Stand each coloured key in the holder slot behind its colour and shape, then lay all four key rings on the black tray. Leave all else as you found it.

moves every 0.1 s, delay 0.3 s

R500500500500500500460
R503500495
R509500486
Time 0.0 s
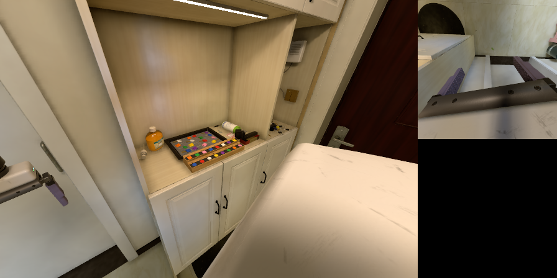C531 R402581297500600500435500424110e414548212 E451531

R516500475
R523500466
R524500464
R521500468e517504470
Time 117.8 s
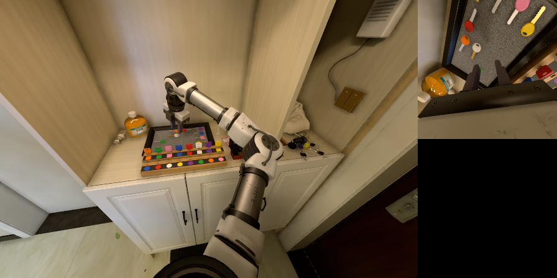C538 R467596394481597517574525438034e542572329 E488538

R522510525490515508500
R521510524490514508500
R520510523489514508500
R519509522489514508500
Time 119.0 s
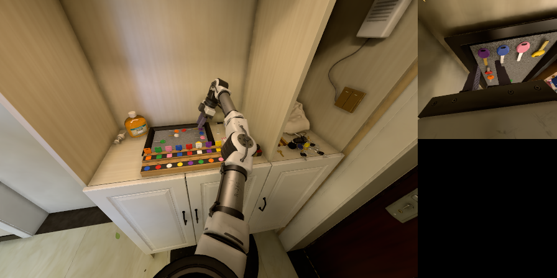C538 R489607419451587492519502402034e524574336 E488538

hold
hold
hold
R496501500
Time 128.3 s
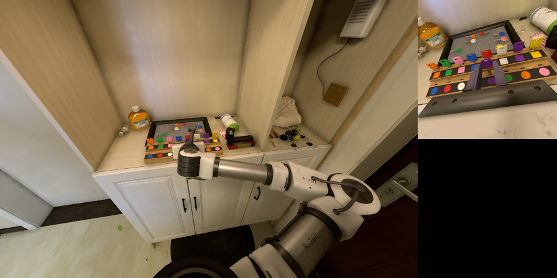C538 R481597371484542590599501517026e578576295 E488538

R500505502
R500504501
R500504500
R500505500
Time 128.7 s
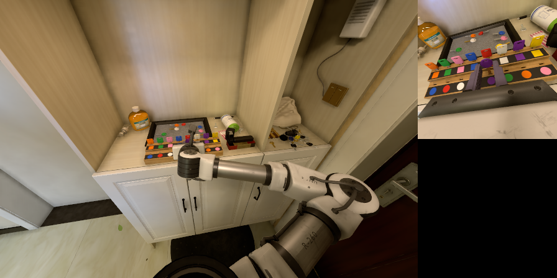C538 R481599372484541590599502516026e578577295 E488538

R500507500
R500508500
R500509500
R500509500
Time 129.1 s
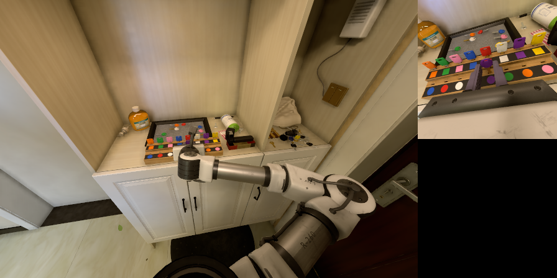C538 R481601372484541590599501516026e578578295 E488538

R500508500
R500505500
hold
R500501500
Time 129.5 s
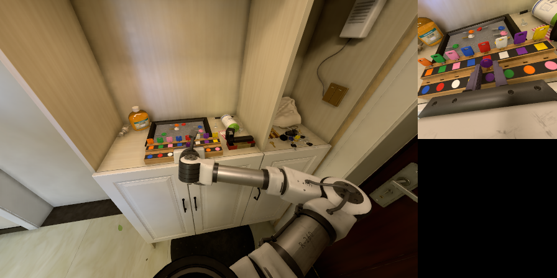C538 R481605372484541590599502516026e578581295 E488538

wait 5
R499499500
hold
hold
hold
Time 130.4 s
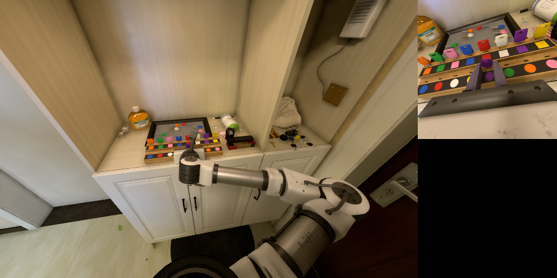C538 R481605372485541590599501516026e577581296 E488538

R500500500500500500510
R500500500500500500509
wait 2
R500498500499500500500
R500495500497500499500
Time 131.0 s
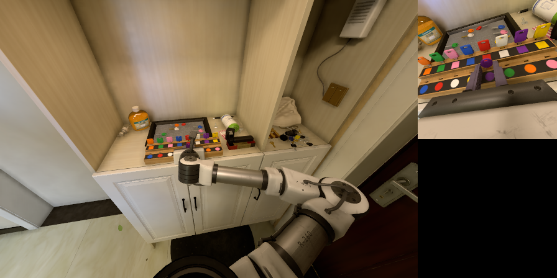C538 R481605372485542590599501516035e577581296 E488538

R500490501493500498500e499478502
R500486501488500498500e496470503
R500482502484500498500e494464503
R500480503482500497500
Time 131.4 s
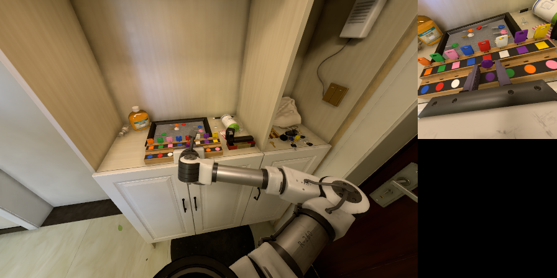C538 R481603372485546588599501516035e577577296 E488538

R499479505483497494500
R499482506487492491500
R500487508490488488500
R501490510491487487500
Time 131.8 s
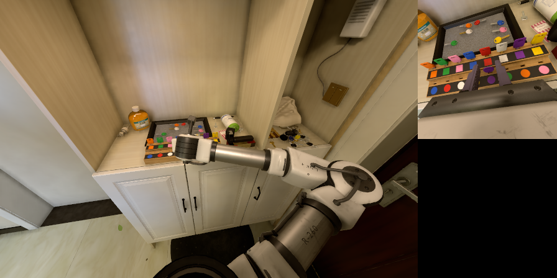C538 R481596373487563576599501516035e573563298 E488538

R501492511491486486500
R501494512492486486500
R502497513492487486500
R502498513492487487500
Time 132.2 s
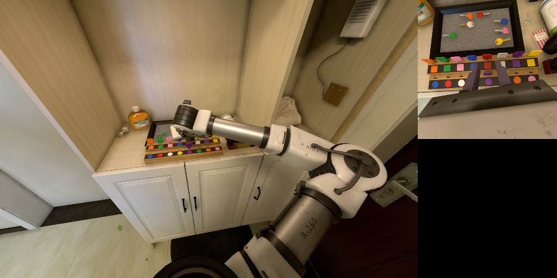C538 R481591377487576564594488533035e569555301 E488538

R503499514491487487500
R504501514492487486500
R503502515492487486500e482500519
R503503515492487487500e482511523
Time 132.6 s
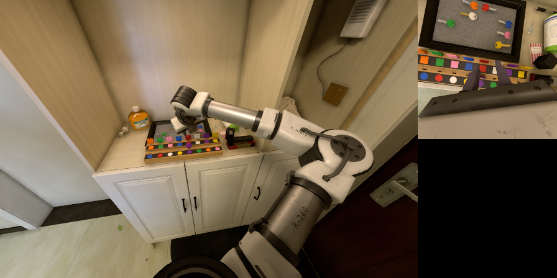C538 R481589382492585552582476552035e563551306 E488538

R503504515491487487500e481510522
R503505514492487486500e479500517
R503506513492487486500
R503507513492487486500
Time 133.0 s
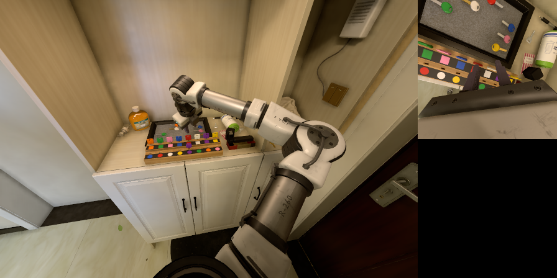C538 R483590388500591541565469570035e555553314 E488538

R504508513492487486500
R504510513492487487500
R504511512492487487500
R503511511492487486500
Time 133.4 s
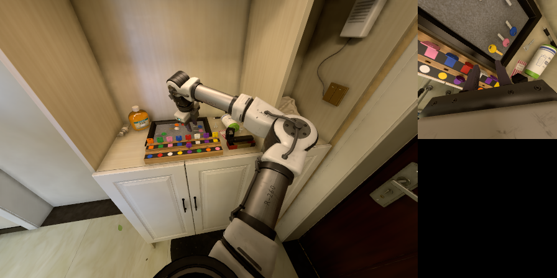C538 R484593393512595530544468584035e546551320 E488538

R503511511492487486500
R503511510492487486500
R504511510492487487500
R503511509492487487500
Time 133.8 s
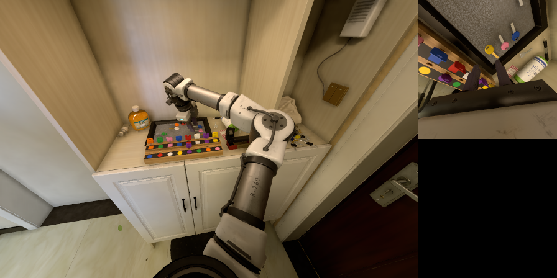C538 R485597398525594523521472594035e537551325 E488538

R503511508492487486500e478498508
R503510507492487486500
R503508506492488487500
R502508505492488488500
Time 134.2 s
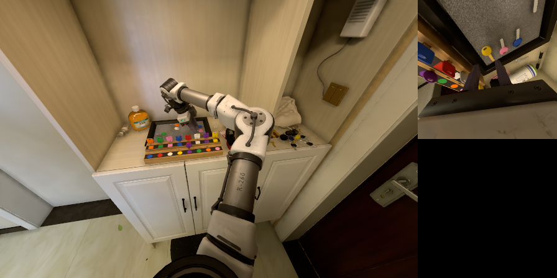C538 R487602402539590518498482598035e528551329 E488538

R501506504493490489500
R501504503495492492500
R500502502498495495500
R501501501499498498500
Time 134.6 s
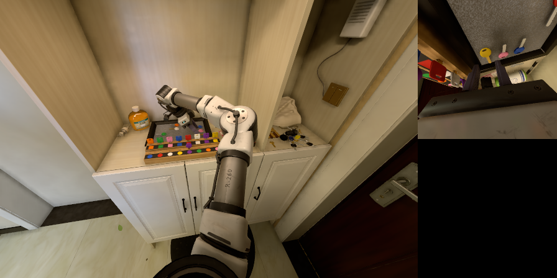C538 R488606404552584515479495598035e521552332 E488538

R500500500
hold
hold
R500505500501501500500
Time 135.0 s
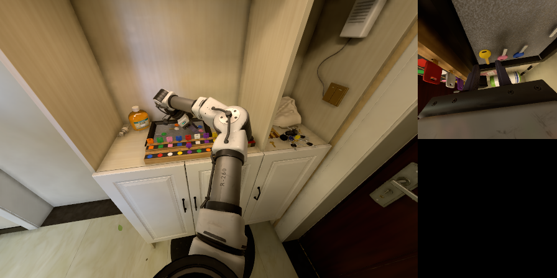C538 R488606405556581516473500596035e519553332 E488538

R499511500
R500513500
R500511500
R500508500
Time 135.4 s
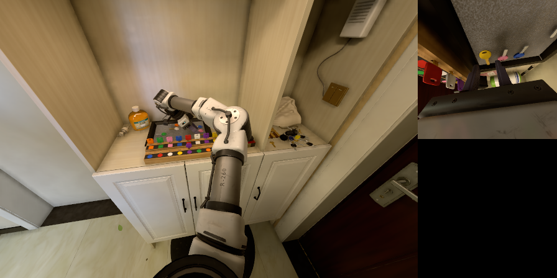C538 R488608405556581516474500597035e520553333 E488538

R499505500
hold
R500501500
R500500500500500500466
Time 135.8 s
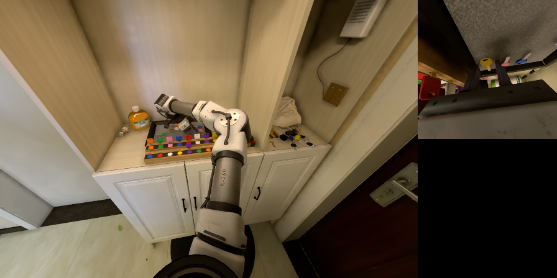C538 R488612405556581516474499597035e520555333 E488538

hold
R500500500
hold
hold
hold
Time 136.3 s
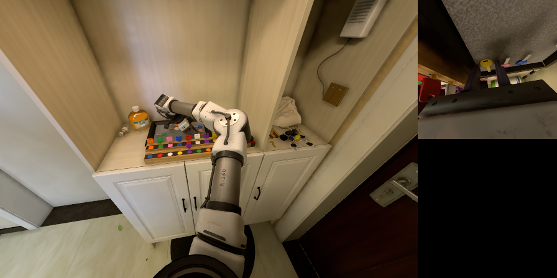C538 R488612405556581516474499597026e520555333 E488538

hold
hold
R501497500500500500534
R501492500
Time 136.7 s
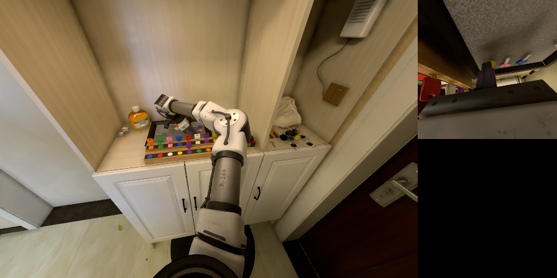C538 R488612405556581516474499597000e520555333 E488538

R500489500
R499489500
R499491500
R500493500
hold
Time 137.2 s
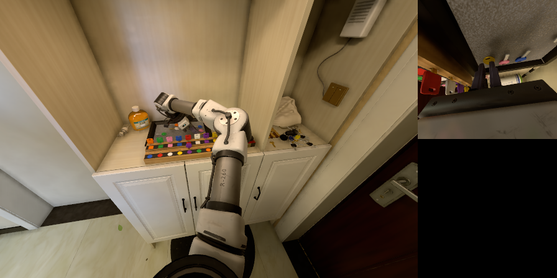C538 R488609405556581516474499597025e519553332 E488538

hold
hold
R501500502500499500500
R502500503500498500500
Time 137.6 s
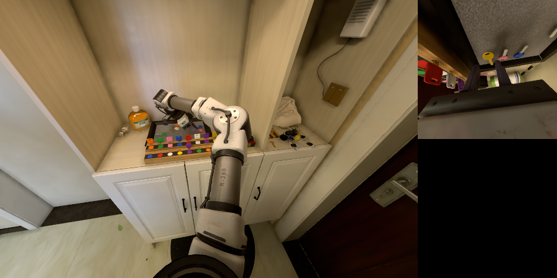C538 R488607405556581516474499597034e519552332 E488538

R503499504500497500500
R503499505500496500500
R502499504500496500500
R501500502499497500500
R500500501
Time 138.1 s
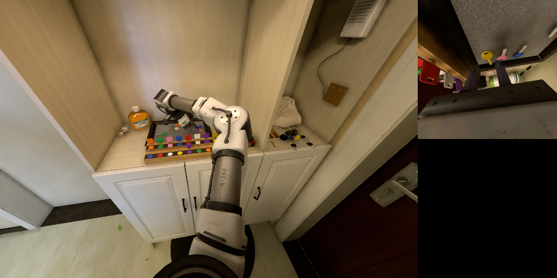C538 R489606406556581518471499596034e520552332 E488538

R500500501500499500500
hold
hold
R501506499500499500500
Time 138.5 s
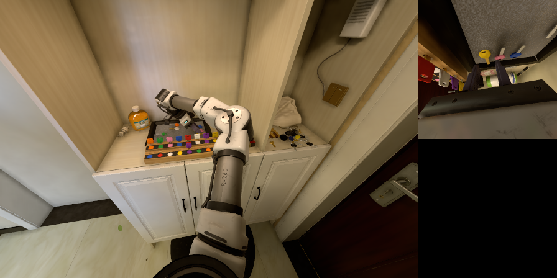C538 R489606407555581519467500595034e520552332 E488538

R501512499500498500500
R501514499500498500500
R500511500
R500507500
